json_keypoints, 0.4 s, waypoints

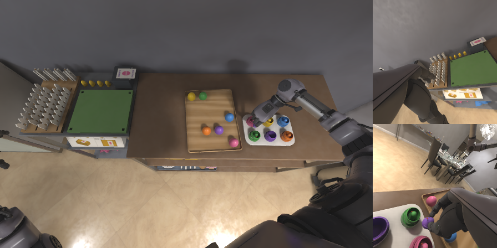R 303 -504 111, 1 0 -100, -13 99 0, 2, tips 15 34 124, 21 59 125, 5 43 68, -11 41 61, -27 39 55. L 594 426 366, 0 0 -100, -100 0 0, 96, tips 15 12 123, 26 -105 124, 5 -106 125, -16 -106 122, -40 -102 103. Camera 210 -28 851, 33 -19 -92, -49 -87 0
{"right": {"points": [302.1, -503.4, 230.7, 304.3, -514.6, 110.7, 301.5, -492.6, 110.6], "thumb": [14.7, 34.0, 124.3], "index": [21.5, 58.9, 125.5], "middle": [5.0, 43.4, 68.4], "ring": [-11.5, 41.0, 61.1], "little": [-27.3, 38.6, 55.4]}, "left": {"points": [593.6, 425.9, 485.6, 535.6, 425.8, 365.6, 651.6, 425.8, 365.5], "thumb": [15.0, 12.0, 123.1], "index": [25.9, -105.4, 124.4], "middle": [5.0, -106.2, 125.3], "ring": [-16.1, -106.3, 121.7], "little": [-39.7, -102.0, 103.2]}}

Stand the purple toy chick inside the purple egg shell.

{"right": {"points": [216.8, -569.8, 230.7, 219.2, -579.2, 110.7, 214.0, -559.9, 110.7], "thumb": [15.7, 39.0, 122.5], "index": [21.5, 53.8, 124.0], "middle": [5.0, 43.4, 69.1], "ring": [-11.4, 40.3, 60.9], "little": [-27.1, 38.7, 55.4]}, "left": {"points": [593.7, 425.7, 485.6, 535.7, 425.7, 365.6, 651.7, 425.7, 365.6]}}
